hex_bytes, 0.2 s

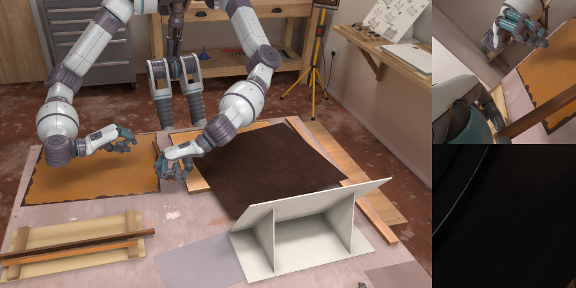R -299 784 1101, 60 69 41, 68 -71 18, 5, tips 22 39 151, 24 75 153, 8 54 91. L -144 829 959, -26 93 -24, 93 31 18, 3, tips 26 -40 134, 27 -72 136, 9 -56 78. Base. Camera 1678, 1 57 82, 100 -2 0

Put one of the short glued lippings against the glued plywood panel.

7BF83789E800800800DFA8008008007FB7FD7F48007F48038107FA8019128157F4FFF800800800800800800800800800800800800
